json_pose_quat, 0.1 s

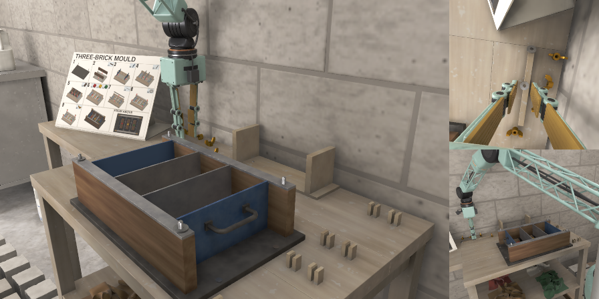R 973 332 48, 0 0 -100, 99 -10 0, 34. Base. Camera 163 -610 448, 68 65 -35, 69 -73 -2
{"arm": {"position": [0.973, 0.332, 0.048], "rotation": [0.000, -0.743, -0.670, 0.000], "gripper": 0.034}, "base": [0.000, 0.000, 0.000]}

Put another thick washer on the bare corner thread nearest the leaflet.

{"arm": {"position": [0.973, 0.332, 0.032], "rotation": [0.000, -0.742, -0.670, 0.000]}}
